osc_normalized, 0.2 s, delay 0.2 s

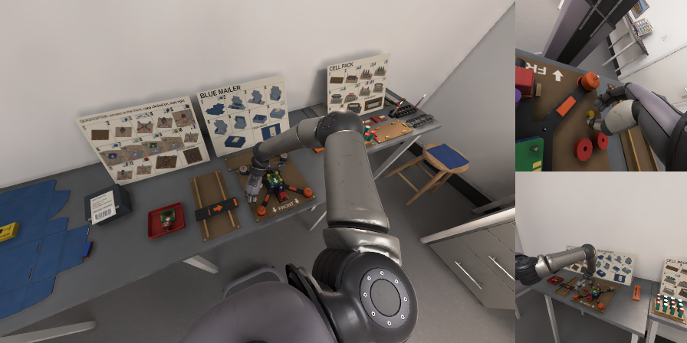R 416 -139 24, 0 0 -100, -71 71 0, 22, tips 13 23 104, 20 57 105, 6 57 105, -8 34 55. Base. Head -22 55. Camera 118 -29 665, 53 -21 -82, -38 -93 0

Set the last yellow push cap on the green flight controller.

[0.000, 0.000, 0.000, 0.000, 0.000, 0.000, 0.72, 0.001, 0.007, 0.005, 0.000, -0.055, 0.006, 0.000, -0.014, 0.002, 0.000, 0.000, 0.000, 0.000, 0.000, 0.000, 0.000, 0.000]
